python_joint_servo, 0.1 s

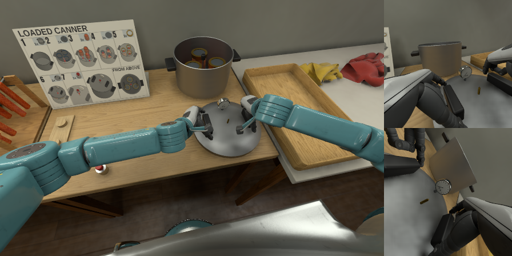R joints 38 57 -50 126 14 -84 53, 473 -307 851, 8 -30 -95, 100 -2 9, 69, tips 15 -10 124, 15 104 124, 6 44 74. L joints 65 11 -91 98 9 -57 114, 476 -140 850, 6 -62 -79, -100 2 -8, 71, tips 15 12 123, 16 -105 124, 6 -43 74. Torso joints 279. Base. Camera 149 -15 1322, 55 -12 -82, -21 -98 0
right.servo_j([0.659, 0.992, -0.877, 2.198, 0.241, -1.466, 0.927])
right.gripper.move(0.069)
right.move_thumb(0.015, -0.010, 0.124)
right.move_index(0.015, 0.104, 0.124)
right.move_middle(0.006, 0.044, 0.074)
left.servo_j([1.143, 0.190, -1.580, 1.703, 0.151, -0.987, 1.995])
left.gripper.move(0.071)
left.move_thumb(0.015, 0.012, 0.123)
left.move_index(0.016, -0.105, 0.124)
left.move_middle(0.006, -0.043, 0.074)
torso.move(0.279)
base.move(0.000, 0.000, 0.000)

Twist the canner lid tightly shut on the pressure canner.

right.gripper.move(0.067)
right.move_thumb(0.015, -0.008, 0.125)
right.move_index(0.015, 0.102, 0.125)
right.move_middle(0.006, 0.044, 0.075)
left.gripper.move(0.070)
left.move_thumb(0.015, 0.010, 0.124)
left.move_index(0.016, -0.106, 0.124)
